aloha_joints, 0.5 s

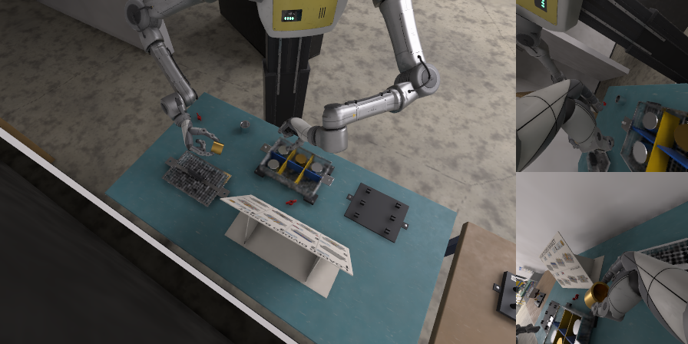R joints -27 66 -25 114 37 10 103, 408 -376 991, 34 91 -24, 85 -41 -34, 23, tips 14 23 134, 15 77 135, 7 48 68, -11 47 60. L joints 50 25 -61 98 111 -71 -101, 428 -100 1016, -10 -51 -85, 91 30 -29, 37, tips 13 -14 134, 16 -87 135, 7 -47 80, -11 -43 71. Torso joints 923. Base. Camera 1017 -243 1843, -49 3 -87, 11 99 -3
[0.880, 0.437, -1.069, 1.710, 1.937, -1.235, -1.765, 0.36, 0.013, -0.014, 0.134, 0.016, -0.087, 0.135, 0.007, -0.047, 0.080, -0.011, -0.043, 0.071, -0.479, 1.148, -0.445, 1.990, 0.638, 0.180, 1.791, 0.22, 0.014, 0.023, 0.134, 0.015, 0.077, 0.135, 0.007, 0.048, 0.068, -0.011, 0.047, 0.060, 0.923, 0.000, 0.000, 0.000]

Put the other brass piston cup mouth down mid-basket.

[0.605, 0.523, -0.863, 1.883, 2.099, -1.074, -1.920, 0.35, 0.013, -0.015, 0.134, 0.016, -0.086, 0.135, 0.007, -0.047, 0.080, -0.011, -0.043, 0.070, -0.277, 1.014, -0.791, 1.919, 0.521, 0.623, 1.771, 0.08, 0.016, 0.058, 0.122, 0.022, 0.041, 0.121, 0.007, 0.047, 0.068, -0.011, 0.046, 0.060, 0.923, 0.000, 0.000, 0.000]
